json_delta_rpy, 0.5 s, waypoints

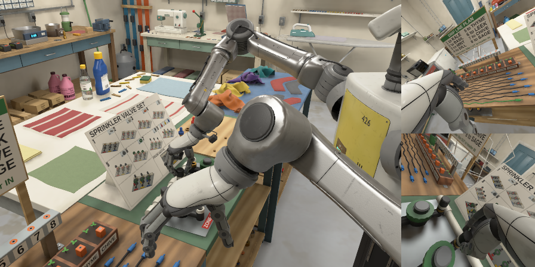R 593 -240 926, 0 0 -100, 100 10 0, 22, tips 15 31 134, 26 70 135, 7 70 135, -11 44 71. L 560 333 1179, 0 0 -100, -100 0 0, 104, tips 9 10 133, 25 -112 135, 7 -113 135, -11 -113 131. Base. Camera 560 716 1567, -4 -89 -46, -100 4 1

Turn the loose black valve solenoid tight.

{"right": {"position": {"x": -0.4, "y": 1.2, "z": -0.5}, "rotation": {"roll": 0.3, "pitch": 0.1, "yaw": -11.4}, "grip": 0.04, "thumb": {"thumb_x": 2.3, "thumb_y": 25.1, "thumb_z": -9.0}, "index": {"index_x": -1.6, "index_y": -12.2, "index_z": -3.9}, "middle": {"middle_x": -0.9, "middle_y": -12.9, "middle_z": -5.0}, "ring": {"ring_x": 0.0, "ring_y": 0.0, "ring_z": -4.8}}, "left": {"position": {"x": 0.2, "y": 0.6, "z": -0.2}, "rotation": {"roll": 0.0, "pitch": -0.1, "yaw": 0.0}}, "base": {"forward": 0.2, "left": 0.3, "turn_left": 0.0}}
